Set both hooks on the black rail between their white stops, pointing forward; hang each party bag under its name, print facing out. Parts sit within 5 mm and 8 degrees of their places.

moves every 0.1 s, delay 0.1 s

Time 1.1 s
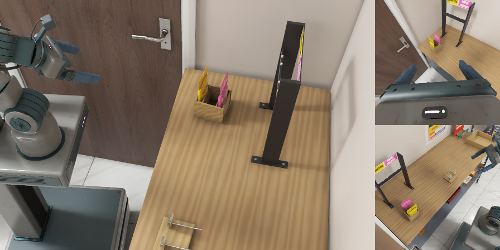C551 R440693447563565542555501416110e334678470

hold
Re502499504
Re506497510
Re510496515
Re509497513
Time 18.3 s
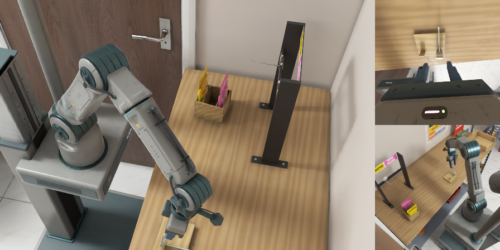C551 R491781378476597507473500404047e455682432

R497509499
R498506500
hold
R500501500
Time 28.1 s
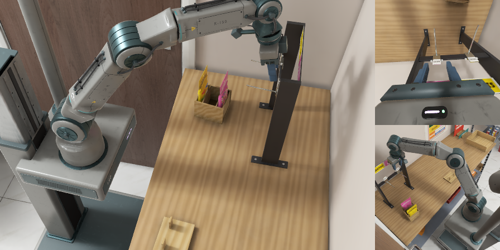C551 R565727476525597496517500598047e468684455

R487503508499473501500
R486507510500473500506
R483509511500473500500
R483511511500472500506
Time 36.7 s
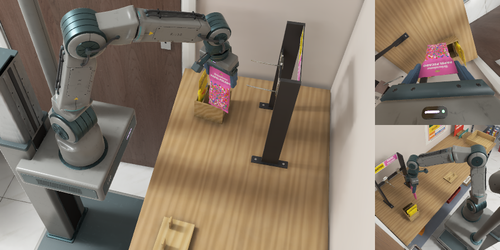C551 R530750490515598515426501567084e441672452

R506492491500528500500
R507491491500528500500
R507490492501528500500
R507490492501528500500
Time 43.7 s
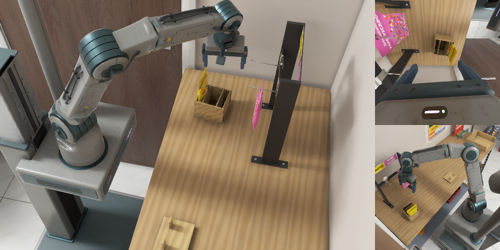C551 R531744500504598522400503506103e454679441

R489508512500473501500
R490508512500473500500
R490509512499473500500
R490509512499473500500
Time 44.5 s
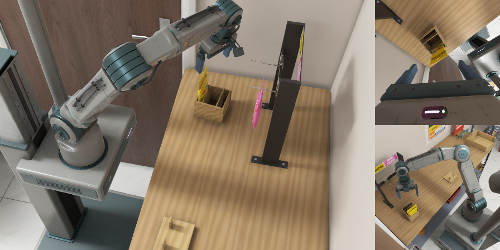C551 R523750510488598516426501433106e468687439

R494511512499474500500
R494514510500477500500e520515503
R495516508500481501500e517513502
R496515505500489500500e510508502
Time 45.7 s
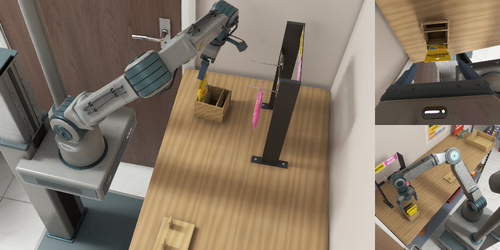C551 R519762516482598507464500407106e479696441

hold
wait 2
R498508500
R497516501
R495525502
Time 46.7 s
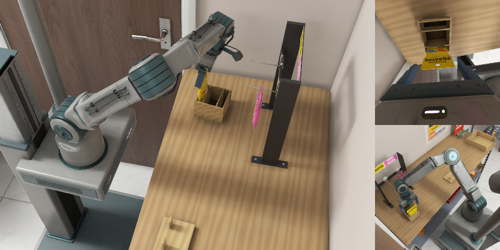C551 R516774517482598507464500407102e481698441

R497511501
R498506500
hold
R500500500
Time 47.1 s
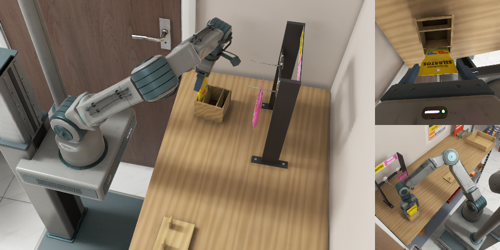C551 R515779518482598507464500407095e483699441

R500500500500500500486
hold
hold
hold
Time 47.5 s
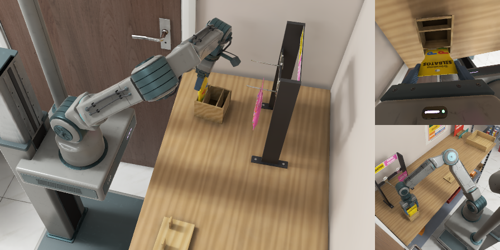C551 R515779518482598507464500407084e483699441

R500500500500500500496
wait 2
R500489500
R500477500
R500464500
R501455500e490490501
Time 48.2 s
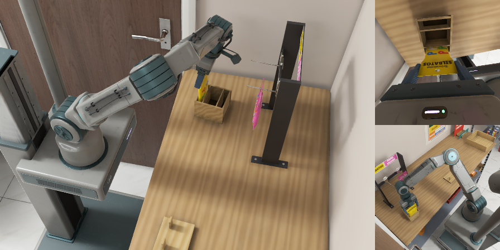C551 R515774518482598507464500407085e481698441

R502450500
R504452499500502501500
R504469499500511501500
R505488500500520500500
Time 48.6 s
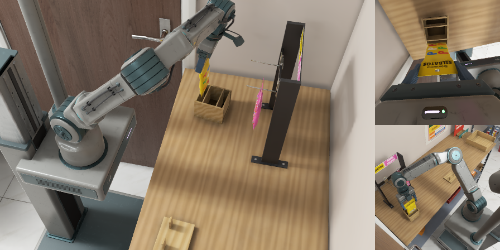C551 R516755517482598508463500407085e476693442

R505500500500526500500
R505503500500528500500
R505504500501528500500
R505506499501528499500
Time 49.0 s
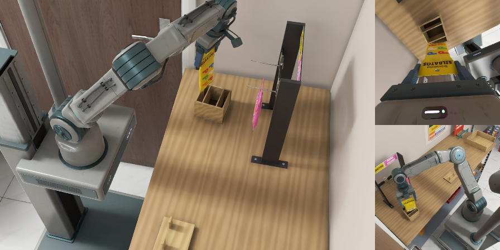C551 R518753518485598513434500424085e471689443

R506507499500528499500
R506507499500529500500
R508505499500528500500
R508502498500528500500
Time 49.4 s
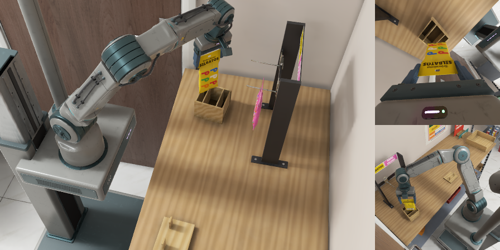C551 R520755518492598519410501457085e466685444

R510497498500528500500
R511493497501528500500
R511491496501528500500
R511491496500528499500e489493507
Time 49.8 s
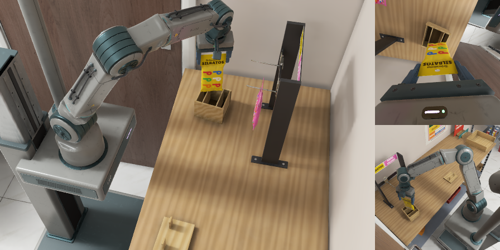C551 R524755517500598521400501496085e460681447

R511491497500528499500e490494508
R511491497500528500500
R511491496500528500500
R511491496500528500500
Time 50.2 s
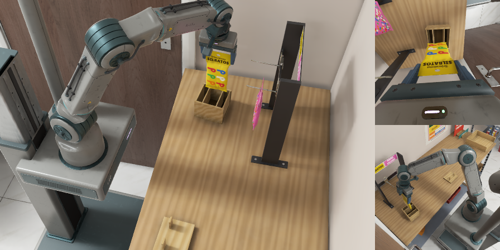C551 R529751515510598520407502537085e456678451

R511492496500528500500
R510492496500528500500
R510491496500528500500
R510491495501528500500
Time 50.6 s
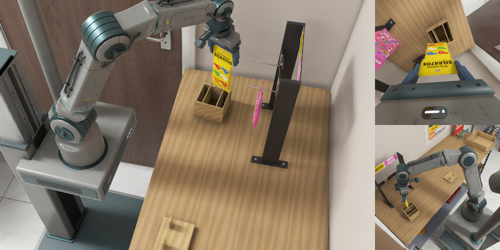C551 R533748513517598515429501571085e453677455

R511491495501528499500
R510492495500528500500
R510492496500528500500
R511493495500528500500
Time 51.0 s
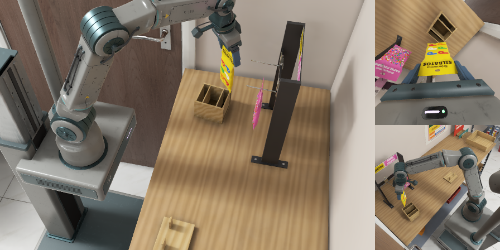C551 R538744512522597508463500593085e453676459

R510494495500528500500
R510495495500528500500
R512497496500524500500
R515499495500519500500
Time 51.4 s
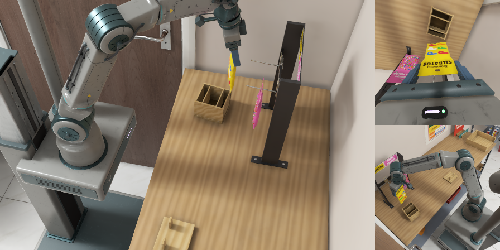C551 R542741510523597499503500600085e455677463

R515502495500511500500
R514504496
R509504498
R505502499
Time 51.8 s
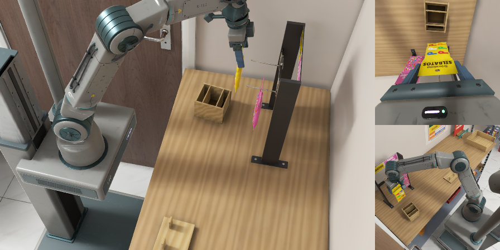C551 R548742508522597495521500598085e461680464

R502501500
hold
hold
hold
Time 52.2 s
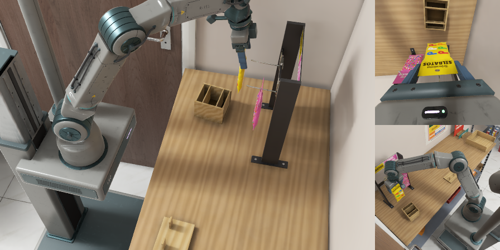C551 R549743507523597495521500598085e462681464

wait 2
R503504499500501500500
R505509499
R507514499
R508515498
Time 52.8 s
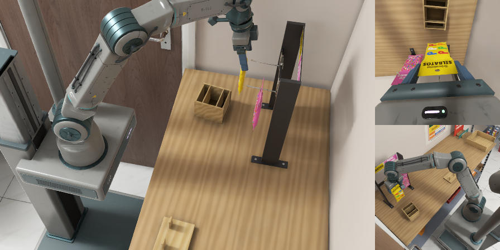C551 R551745507522597495522500598085e463681465

R507512498
R507508498
R506503499e506504497
R506502498
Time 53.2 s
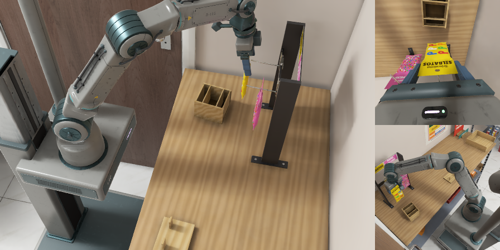C551 R554750507522597495522500598085e466683465

R507502498
R509501498
R511501498
R513502497
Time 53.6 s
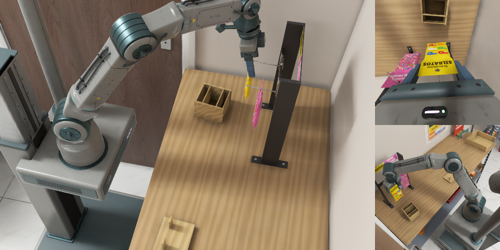C551 R557750506523597495522500598085e469685464

R516502497
R517501497
R516502496
R514502496
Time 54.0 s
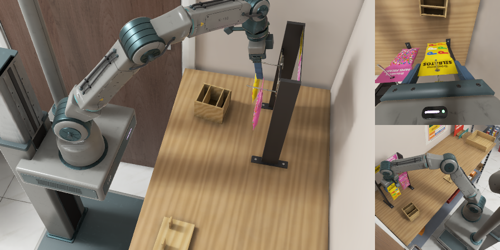C551 R564751505522597495522500598085e474689465

R510501497
R505501499
R502501500
hold
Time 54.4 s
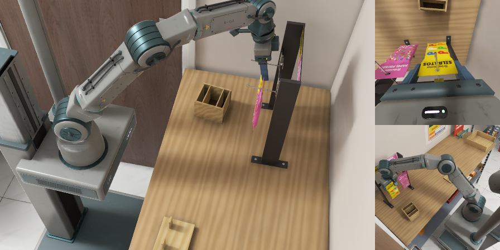C551 R567752504522597495522500598085e477692465

hold
R500500500500500500513
hold
hold
hold
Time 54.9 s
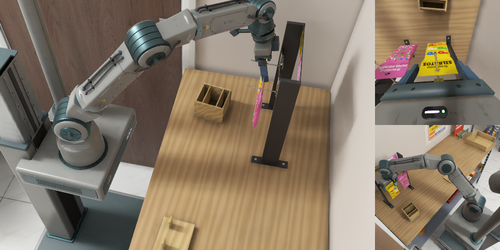C551 R567752504522597495522500598098e477692465

R498495500
R496486501
R493475502
R490466502
R484462503500500500503
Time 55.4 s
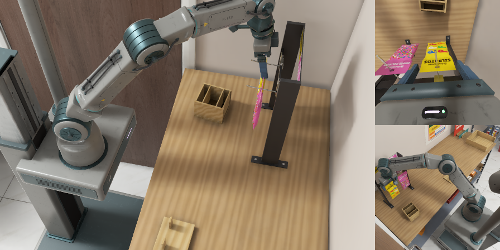C551 R566746504523597495522500598098e476690466

R476463505
R469468506500500500509
R465474507
R467481506
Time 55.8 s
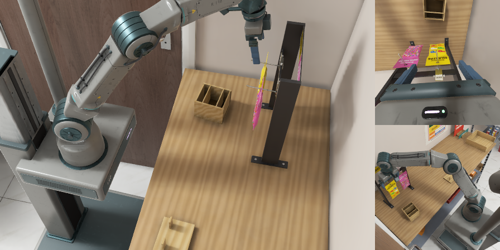C551 R557732506523597495522500598108e468684466

R475488505
R485494503
hold
hold
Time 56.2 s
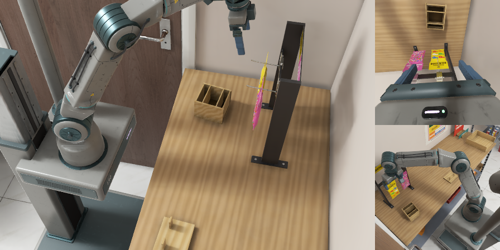C551 R546726508523597495522500598108e459679466

hold
hold
hold
hold
